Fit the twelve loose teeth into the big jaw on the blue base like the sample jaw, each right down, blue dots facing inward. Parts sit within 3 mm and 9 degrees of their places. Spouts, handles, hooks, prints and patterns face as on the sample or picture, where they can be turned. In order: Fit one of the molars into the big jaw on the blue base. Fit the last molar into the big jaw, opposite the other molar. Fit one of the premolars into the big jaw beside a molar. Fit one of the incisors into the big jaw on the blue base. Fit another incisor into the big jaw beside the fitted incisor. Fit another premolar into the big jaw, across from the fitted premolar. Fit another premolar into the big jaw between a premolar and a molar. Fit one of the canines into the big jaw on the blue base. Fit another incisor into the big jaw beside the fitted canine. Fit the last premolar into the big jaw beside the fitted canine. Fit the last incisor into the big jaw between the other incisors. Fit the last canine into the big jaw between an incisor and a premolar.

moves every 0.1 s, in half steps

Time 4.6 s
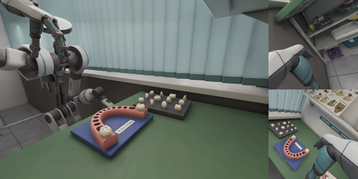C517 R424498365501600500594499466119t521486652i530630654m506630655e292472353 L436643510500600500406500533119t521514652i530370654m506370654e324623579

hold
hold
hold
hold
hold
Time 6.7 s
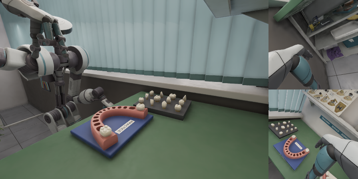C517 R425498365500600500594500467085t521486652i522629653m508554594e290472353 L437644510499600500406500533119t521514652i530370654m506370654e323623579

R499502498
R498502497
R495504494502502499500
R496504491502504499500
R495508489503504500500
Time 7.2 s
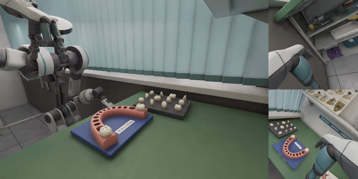C517 R424499363501600501594500465085t521486652i522629653m508554593e290474353 L437644510499600500406500533119t521514652i530370654m506370654e323623579

R493510487504504499500e492518496
R492512486503504498500
R491512484503506498500
R490516483504506499500
R490518483504506499500
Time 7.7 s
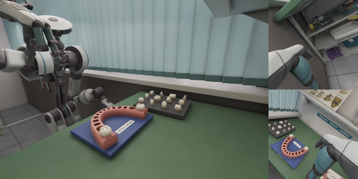C517 R422503359502600505592500461085t521486652i522629653m508554593e288481351 L437644510499600500406499533119t521514652i530370654m506370654e323623579

R493518483506506498500
R497520485506506498500
R497522485507506500500
R499526488507506500500e500534493
R503526490507506500500e507540490
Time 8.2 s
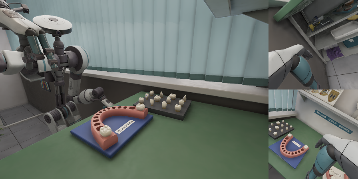C517 R421508356504599511590501455085t521486652i522629653m508554593e288492348 L437644510499600500406499533119t521514652i530370654m506370654e323623579

R505528494504506499500e513546488
R509528496504504499500e519552486
R514526499507504500500e519550486
R517528503507502500500e528546487
R522526506506502501500
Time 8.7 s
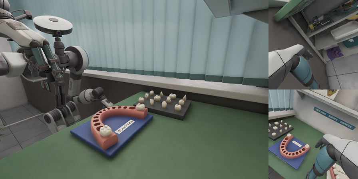C517 R425516356505598517588504453085t521486652i522629653m508554593e292504345 L437644510499600500406499533119t521514652i530370654m506370654e323623579

R525524511506502501500
R529518516e539540486
R534522520503500500500e548534488
R536516523501498502500e555532487
R539522526e558532488
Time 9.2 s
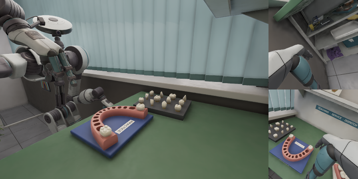C517 R432520360504598520588506452085t521486652i522629653m508554593e304514342 L437644510499600500406499533119t521514652i530370654m506370654e323623579

R541510530500498500500e555522490
R542504531500498500500e556514492
R542504534498496501500e559514492
R540498535497496502500e561508493
R540500535497498502500e560506494
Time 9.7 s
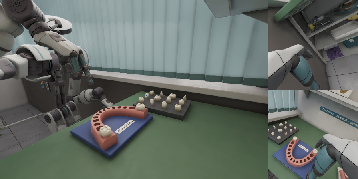C517 R444522369502598519589507455085t521486652i522629653m508554593e319519339 L437644510499600500406499533119t521514652i530370654m506370654e323623579

R540496535494498502500e559496497
R539492536493496500500e556492499
R537490537493496500500e554488500
R534494537494498502500e554488500
R532486534493498500500e550484501
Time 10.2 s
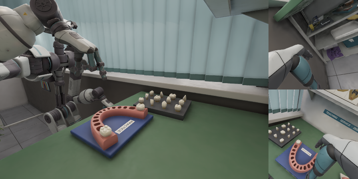C517 R452520377501599514590505456085t521486652i522629653m508554593e334517339 L437644510499600500406499533119t521514652i530370654m506370654e323623579

R529488533491498501500e546482502
R525486531491498501500e544480503
R524486530493498500500e540480504
R522488526493498500500e535482504
R518488522493498500500e531480505
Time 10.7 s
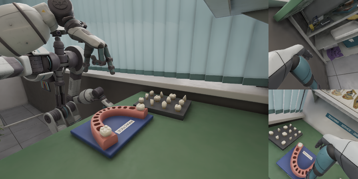C517 R460516385500600506591503458085t521486652i522629653m508554593e346512340 L437644510500600500406500533119t521514652i530370654m506370654e323623579

R517488520493500500500e524480502
R514492517494500499500e522484504
R512488516494500499500e520486503
R508490514e515486504
R507496510496500501500
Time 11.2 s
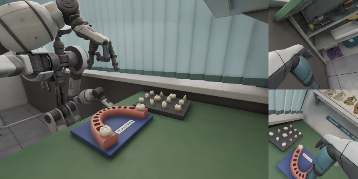C517 R463514389500600501591501458085t521486652i522629653m508554593e352507341 L437644510499600500406500533119t521514652i530370654m506370654e323623579

R505496506
hold
hold
hold
hold
R508504504t500501500i500495501
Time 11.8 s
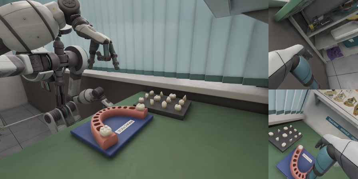C517 R463514390500600500591500458085t521486652i522629653m508554593e353507341 L437644510499600500406500533119t521514652i530370654m506370654e323623579

R518508512t500504501i500489502
R535520521500502500500t500507502i500486502
R551528530500504500500t500509501i500487501
R568538540500504500500t500511500i500488500e567504518
R576540544499504498500t500511500i500489500
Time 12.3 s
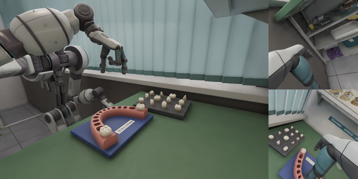C517 R473520396500600501590501456066t522497654i522612655m508554593e364508344 L437644510499600500406499533119t521514652i530370654m506370654e323623579

R580544546499504498500t500510500i500489500
R580544546499504498500t500510500i500489500
R578544547t500511500i500489500
R578542547499504498500t500510500i500489500
R578544547t500511500i500495500e574510538
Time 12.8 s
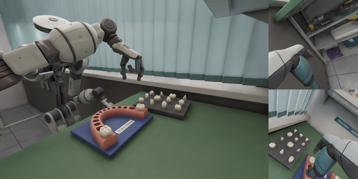C517 R496532409500600500588500452040t522513653i522593655m508554593e385512352 L437644510499600500406500533119t521514652i530370654m506370654e323623579

R578546547500504500500t500510500i500495500e573510539
R580544546499504498500t500510500i500497500e570512543
R580544546t500501500
R580542546500504497500t501510499i502486498m500500497
R577546545t500501500i500499500m500501500
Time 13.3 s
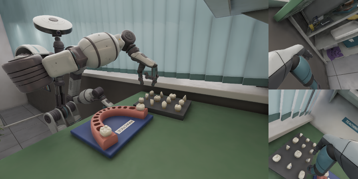C517 R517544421499600501586501449024t522525653i523584654m508554592e404515364 L437644510499600500406499533119t521514652i530370654m506370654e323623579

R573548543499504498500t500504500m500500501
R565550539499504498500m500500502e551516547
R547548528e535516534
R529540516500502497500e520516520
R514522505
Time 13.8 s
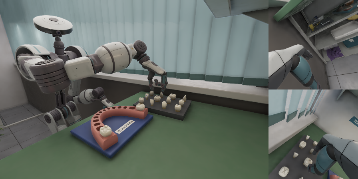C517 R531555429499600500585501447025t522526653i522589655m509554593e416520375 L437644510499600500406499533119t521514652i530370654m506370654e323623579

R503508500
hold
hold
R497514500500502500500
R496528495498504501500
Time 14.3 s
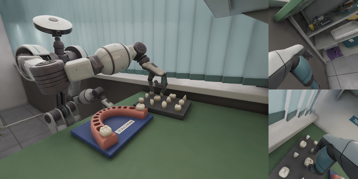C517 R530557429500600500584500446025t522526653i522589655m509554593e416521375 L437644510499600500406500533119t521514652i530370654m506370654e323623579

R496542495498504501500
R499546498
R500540500
R500530500
hold
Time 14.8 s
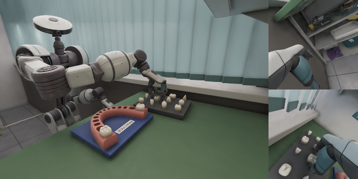C517 R530566428500600500584500445025t522526653i522589655m509554593e415526375 L437644510499600500406499533119t521514652i530370654m506370654e323623579

R500504500
hold
hold
Rt500503500i500498500
Rt499506500i500495500
hold
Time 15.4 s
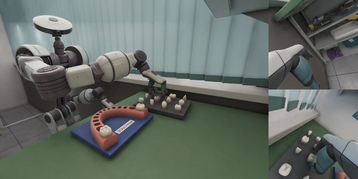C517 R530567428500600500584500445020t521530653i522586655m509554593e415526375 L437644510499600500406500533119t521514652i530370654m506370654e323623579

Rt500505500i501495500
Rt500505500i500498500
Rt501505499i501494499m500500499
Rt501511497i501488497m500499496
Rt501515495i502483495
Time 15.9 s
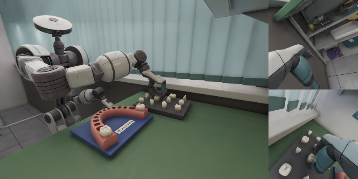C517 R530567428500600500584500445016t522533653i523584655m509554592e415526375 L437644510499600500406500533119t521514652i530370654m506370654e323623579

R500498500t501515496m500500496
R500486500t501516496i502483496m500500496
R500472500i502484496m500500496e500480497
R500452500m500500496e502470499
R497438500500498500500e502468499
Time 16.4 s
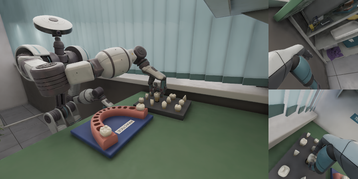C517 R530561428500600500584500445015t522533653i523583655m509554585e415523375 L437644510499600500406500533119t521514652i530370654m506370654e323623579

R494434495500490500500m500500496e493470490
R486438483500482500500e478472476
R471444464500474500500m500500496
R456444446502468499500
R441466432503466500500
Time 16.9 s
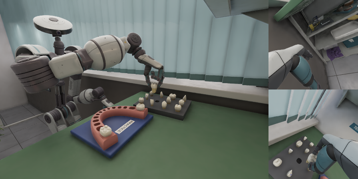C517 R523544420501600499593499464015t522533653i523583655m509554580e407517367 L437644510499600500406499533119t521514652i530370654m506370654e323623579

R434484422501466502500m500502498
R431498419501466502500e403506434
R431500419501466502500e398504438
R430502420501464502500e400508447
R430502420503464500500e402510453
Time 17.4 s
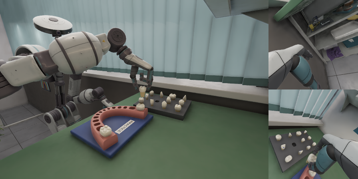C517 R505543400501600499600499495016t522533653i523583655m509556578e383518351 L437644510499600500406500533119t521514652i530370654m506370654e323623579

R430500420503466500500e405508460
R430502420501466502500e409506467
R431500419501466502500e414504473
R431504419502466503500e419504477
R431502419501466502500
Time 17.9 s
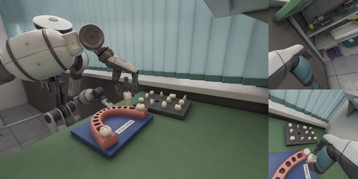C517 R487543379501600500597499526016t522533653i523583655m509556578e359520343 L437644510499600500406499533119t521514652i530370654m506370654e323623579

R430502420501466502500
R430502420501466502500
R431502422501466502500
R436504425501466502500
R445506434502466503500e468496496
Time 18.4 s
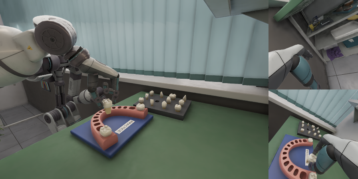C517 R471543361502600500586499551016t522533653i523583655m509556578e343521340 L437644510499600500406500533119t521514652i530370654m506370654e323623579

R459510450502468503500
R475510469500472503500
R488508487500484503500
hold
hold
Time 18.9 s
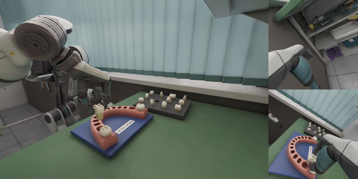C517 R465545353500600501575499567016t522533653i523583655m509556578e341521339 L437644510499600500406500533119t521514652i530370654m506370654e323623579

hold
R496522495502498499500
R494542492503496498500
R494546492503496498500
R498536497
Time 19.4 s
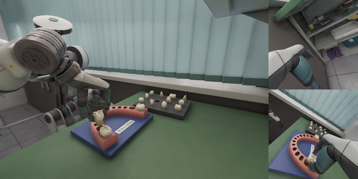C517 R464552352502600502573497568016t522533653i523583655m509556578e339523339 L437644510499600500406499533119t521514652i530370654m506370654e323623579

R500528500
R501524502
R500520500
R500522500500502500500
R499522498
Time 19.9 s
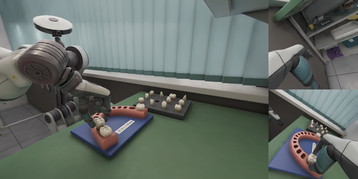C517 R464558352502600502573497568016t522533653i523583655m509556578e338525339 L437644510499600500406500533119t521514652i530370654m506370654e323623579

R500522500500504500500
R500520500
R498522501500502500500
R500530500
R499532498
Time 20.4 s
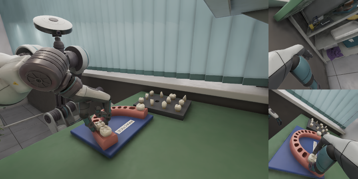C517 R464562353502600502575497566016t521534653i523583654m509556578e337526339 L437644510499600500406499533119t521514652i530370654m506370654e323623579

R499524498
hold
hold
hold
R500514497t502511498i502487497
R500508497t501504499i501496499
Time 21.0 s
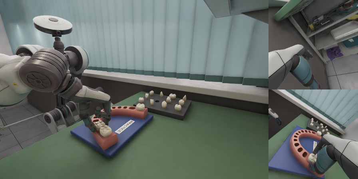C517 R464562352502600502575497566015t521534652i523583654m509556578e336526339 L437644510499600500406499533119t521514652i530370654m506370654e322623579

R500504500t500499500i500501500
R500498500
R500492500t500499500
R500482500t500499500i499500500e500488500
R500464500t500497500i500502500
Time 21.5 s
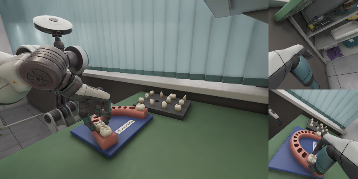C517 R464560352502600502575497566019t521532652i522586655m509556578e337525339 L437644510500600500406500533119t521514652i530370654m506370654e323623579

R501448502t500497500i500503500
R507460507500498500500t500497500m500499504
R518478514500496500500t501497501m500498509
R535490529500494503500m500498509
R552492544500494503500m500499509
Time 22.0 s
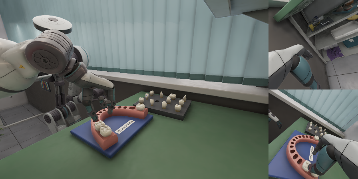C517 R469552357501600502573498569024t521527653i522589655m509554587e342524340 L437644510500600500406500533119t521514652i530370654m506370654e323623579

R568496560500492500500m500500506e571502510
R575498567500492500500m500500503
R579498571498492501500m500501502
R579500571498494501500
R578502570499494498500
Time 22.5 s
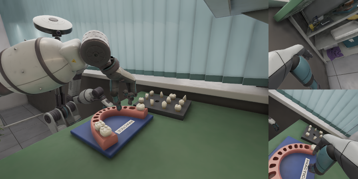C517 R488551374500600502568499573024t521527653i522589655m509554592e364525344 L437644510500600500406500533119t521514652i530370654m506370654e323623579

R578502570499492498500m500500501e583500529
R578502570499492498500e585496532
R578500570500492500500e586496537
R578502570500494500500
R579502571499494498500
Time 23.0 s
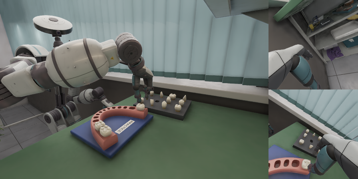C517 R507551391500600502563499578024t521527653i522589655m509554593e387525354 L437644510499600500406500533119t521514652i530370654m506370654e323623579

R579500571499492498500
R578500570497492500500
R578500570497494500500e582486559
R578500570499494498500e577484563
R578500570499492498500e579484569
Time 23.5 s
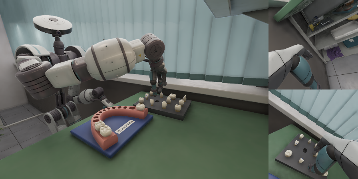C517 R529551411500600501557499582024t521527653i522589655m509554593e409523369 L437644510500600500406500533119t521514652i530370654m506370654e323623579

R578502570499492498500e579486576
R578502570499494498500e577486583
R578498570499494498500e574480589
R572504566499492498500e571482592
R562516559497492500500e562488589
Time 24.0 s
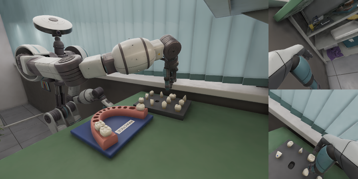C517 R549552429499600501551500586024t521527653i522589655m509554593e429518392 L437644510499600500406499533119t521514652i530370654m506370654e323623579

R545522542497494500500e543492570
R530518525499496498500
R513516508499498498500
hold
hold
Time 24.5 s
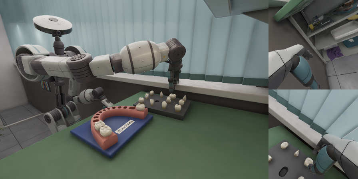C517 R555555433500600500549501587024t521527653i522589655m509554593e436517403 L437644510499600500406500533119t521514652i530370654m506370654e323623579

hold
R503514500
R507526500502498499500
R506540498
R503544498
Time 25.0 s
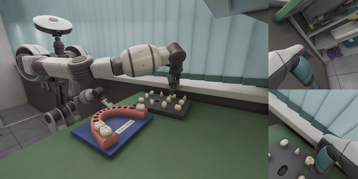C517 R556560433500600500548500588024t521527653i522589655m509554593e437519404 L437644510499600500406499533119t521514652i530370654m506370654e323623579

R500540500
R500528500
R500512500
hold
hold
hold
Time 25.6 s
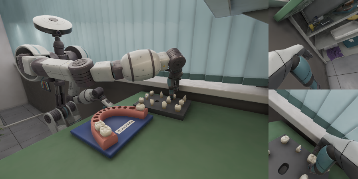C517 R556566433500600500548500588024t521527653i522589655m509554593e436523404 L437644510499600500406500533119t521514652i530370654m506370654e323623579

Rt500503500i500498500
Rt500506500i500495500
hold
Rt500505500i500495500
Rt500500499i500499500
Rt500508498i501491498m500500499
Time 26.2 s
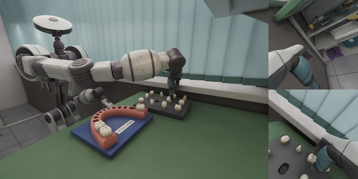C517 R556566433500600500548500588017t521532654i522585655m509554593e436523404 L437644510499600500406500533119t521514652i530370654m506370654e323623579

Rt501517495i502483495m500499496
Rt502524493i504477493
R500498500t502523494m500500496
R500486500m500500496
R500472500m500500496
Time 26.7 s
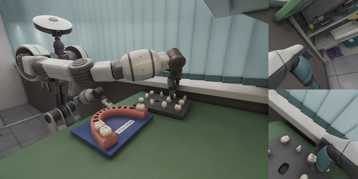C517 R556566433500600500548500588014t521534653i523583654m509554588e436523404 L437644510499600500406499533119t521514652i530370654m506370654e323623579

R501452502m500500496
R498438501
R492434496500498500500m500500496
R482438488500496500500e492466481
R465444476500494500500m500500496
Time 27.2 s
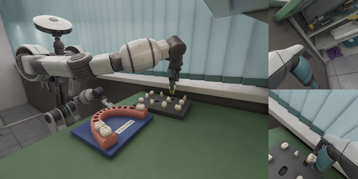C517 R554551432501600500547499588014t521534653i523583654m509554582e436515403 L437644510499600500406499533119t521514652i530370654m506370654e323623579

R446450463500494500500
R429470453501494502500t503522494m500501498
R420486447501492502500
R416496445501492502500e435518414
R416502445501492502500e431516419
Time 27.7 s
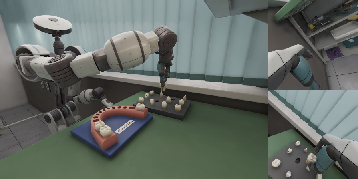C517 R536543421501600500541500591014t522534653i523583654m509555579e422517382 L437644510499600500406499533119t521514652i530370654m506370654e323623579

R414502446501492502500
R414500446501492502500
R416502445502492503500
R416502445502492503500
R416502445501492502500e429508445
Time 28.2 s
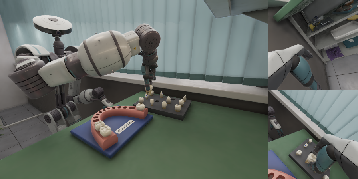C517 R514543407501600500535500594014t522534653i523583654m509555579e404522365 L437644510499600500406500533119t521514652i530370654m506370654e323623579

R416502445500492503500e427504447
R419502450500492503500e433506455
R430506454501494502500e443512465
R451504466501494502500e456506477
R468508479501494502500
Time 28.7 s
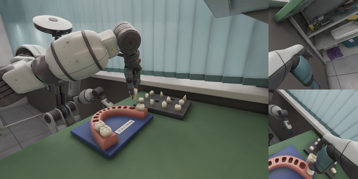C517 R495544394501600500529500596014t522534653i523583654m509555579e387523354 L437643509500600500406500533119t521514652i530370654m506370654e323623579

R485510493
hold
R502498499
hold
hold
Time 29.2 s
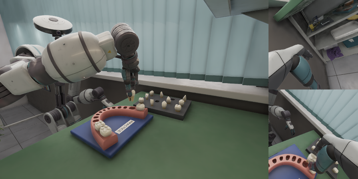C517 R493545393500600500527500596014t522534653i523583654m509555579e386524353 L437644510499600500406500533119t521514652i530370654m506370654e323623579

hold
R502520499504494502500
R503540498507488503500
R503548498506490501500
R503536498
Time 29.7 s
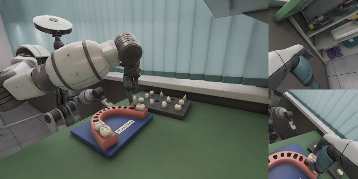C517 R494552393499600503522497598014t522534653i523583654m509555579e387528354 L437644510499600500406499533119t521514652i530370654m506370654e322623579

R500526500
R498524501
R498522501
R500520500500502500500
R502522499
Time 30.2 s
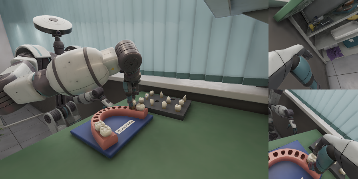C517 R493558393499600503523497597014t522534653i523583654m509555579e386531354 L437644510499600500406500533119t521514652i530370654m506370654e323623579

R500522500500504500500e492504496
R500522500e492502496
R498524501
R499532498500502500500
R500532497
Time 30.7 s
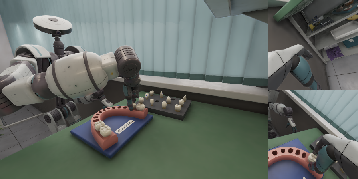C517 R493562393500600503525497597014t521535653i523583654m509555579e385532354 L437644510499600500406499533119t521514652i530370654m506370654e322623579

R499524498
hold
hold
hold
R502514499t502516496i502483496m500501500
R502508499t501505499i501494499
